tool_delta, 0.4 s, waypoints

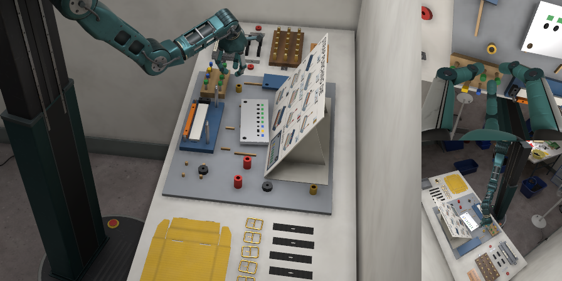R 57 1249 1713, 1 100 0, -38 0 -93, 29, tips 0 -23 153, 19 11 153, -20 11 152. Base. Camera 1358, -1 68 73, 100 2 0

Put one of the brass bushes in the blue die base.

R518489518500500495501t500500500i500500500m500500500 B500500500
